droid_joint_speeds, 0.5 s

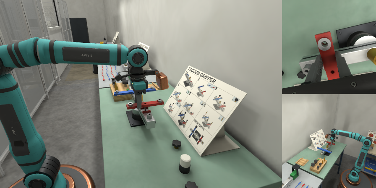R joints 31 -8 103 0 85 -7, 502 -263 153, 0 0 -100, 41 91 0, 29. Camera 89 -813 513, 56 72 -41, 78 -62 -2

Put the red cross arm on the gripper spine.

[0.00, 0.00, 0.05, 0.00, -0.06, -0.02, 1.00]
